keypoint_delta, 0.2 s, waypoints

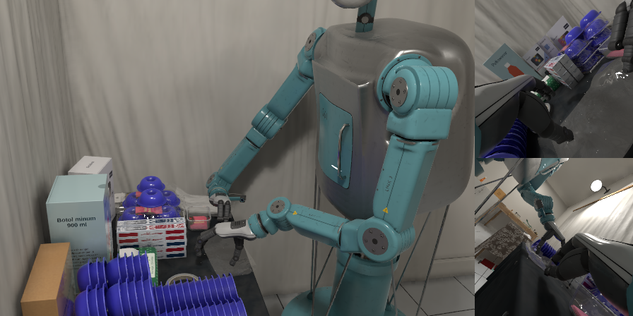R -6 730 1155, 3 66 -75, 2 -76 -65, 0, tips 16 40 125, 19 53 126, 6 43 67. L -20 713 1002, -34 94 1, 94 34 -1, 80, tips 15 1 124, 21 -94 126, 4 -95 125. Camera 755, 2 39 92, 100 -5 0

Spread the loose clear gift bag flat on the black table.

R500500500500503504500497498t501515494i500485494m500500497 L500500500504502500496499500t500500500i500500500m500500500
